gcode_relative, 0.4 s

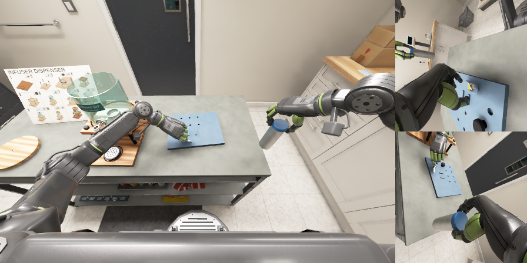R 410 -290 243, 13 -12 -98, 70 72 1, 44, tips 15 13 124, 24 72 125, 6 73 125, -10 42 56, -22 42 51. L 486 78 75, 41 -28 -87, 57 82 0, 26, tips 15 -18 124, 15 -75 125, 6 -44 75, -10 -40 66, -22 -39 59. Base. Head 0 52. Camera 98 -1 600, 62 0 -78, 0 -100 0

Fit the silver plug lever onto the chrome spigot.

T1 G91 G1 X0.0 Y0.0 Z0.0 A0.0 B0.0 C0.0 S29.9
T2 G91 G1 X-0.4 Y1.8 Z-17.6 A0.0 B0.0 C-8.7 S26.0
